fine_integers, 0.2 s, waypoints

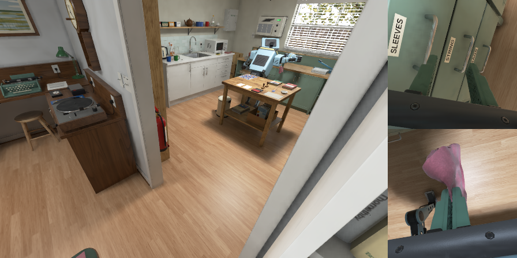R 461 -199 849, 0 -1 -100, 1 -100 1, 3. L 470 183 557, 67 -34 -66, -71 -6 -70, 43. Base. Camera -3143 -1540 1604, 56 61 -57, 75 -66 3
46060,-19918,84934,31354,191,73,286,47040,18318,55735,-17780,19247,-11163,4321,0,0,0

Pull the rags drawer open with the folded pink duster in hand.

46078,-20151,84134,31431,49,8,0,46845,18092,53346,-17258,19778,-10956,4321,0,10,-2
